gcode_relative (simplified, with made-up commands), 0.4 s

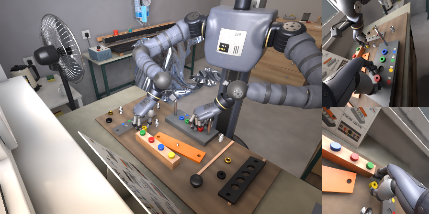R 595 -165 35, 3 0 -100, 94 -34 3, 17, tips 15 31 124, 24 61 125, 6 64 125, -10 42 56, -22 42 51. L 471 45 53, 1 -2 -100, -50 87 -2, 27, tips 15 -26 124, 24 -68 125, 6 -68 125, -10 -41 61, -21 -39 55. Base. Camera 1083 280 596, -67 -48 -57, -58 81 -1

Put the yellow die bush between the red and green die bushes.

T1 G91 G1 X0.0 Y0.0 Z0.0 A0.0 B0.0 C0.0 S1.0
T1 M100 (thumb) 0.2 1.0 0.0
T1 M100 (index) 0.1 -2.0 -1.1
T1 M100 (middle) 0.0 -1.0 -1.0
T2 G91 G1 X0.1 Y0.1 Z52.2 A0.4 B0.6 C-3.8 S52.7
T2 M100 (thumb) -0.2 17.2 -0.1
T2 M100 (index) 0.0 -16.7 0.0
T2 M100 (middle) 0.0 -15.9 0.0
T2 M100 (ring) 0.1 -0.2 3.6
T2 M100 (little) -0.4 0.3 2.0
